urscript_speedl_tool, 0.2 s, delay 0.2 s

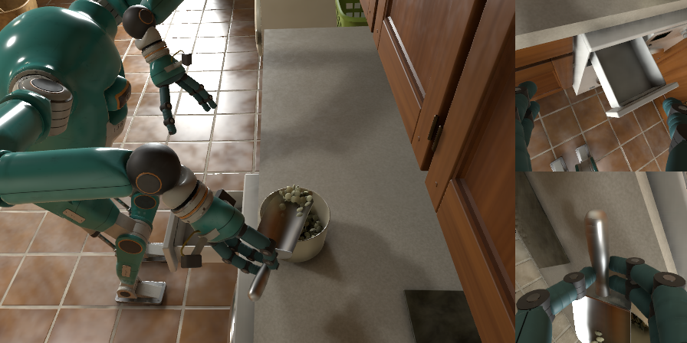R -15 568 366, 61 77 -15, -69 62 37, 10, tips 0 -13 145, 12 14 146, -12 14 146. L -185 589 790, 42 81 -42, -47 -20 -86, 126, tips 0 75 145, 12 -74 147, -12 -74 147. Camera 677, -3 70 71, 100 5 0

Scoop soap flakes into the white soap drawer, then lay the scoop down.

speedl(in_tool([-0.002, 0.006, -0.009, -0.02, -0.08, -0.10]), a=5) # right
rq_move(255) # right
set_thumb([0.000, 0.000, 0.000]) # right
set_index([0.000, 0.000, 0.000]) # right
set_middle([0.000, 0.000, 0.000]) # right
speedl(in_tool([0.000, 0.000, 0.000, 0.00, 0.00, 0.00]), a=5) # left
rq_move(0) # left
set_thumb([0.000, 0.000, 0.000]) # left
set_index([0.000, 0.000, 0.000]) # left
set_middle([0.000, 0.000, 0.000]) # left
